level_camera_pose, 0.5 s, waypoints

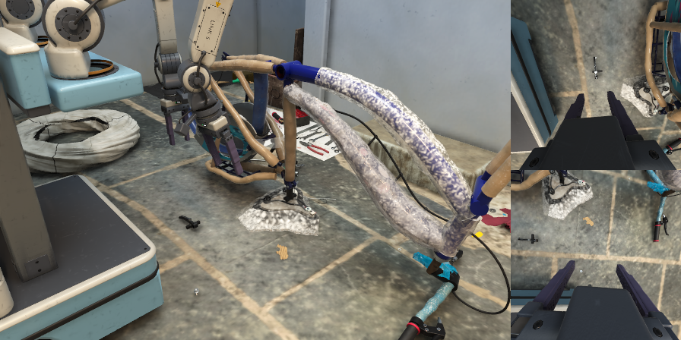R -75 489 945, 26 96 8, 63 -11 -77, 80. L -251 553 1253, 3 100 -5, 76 0 64, 44. Camera 889, 0 47 88, 100 1 0
R481622486526596508563489423080 L437638563503600495576500564044

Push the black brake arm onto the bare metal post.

R481655486 L437671563
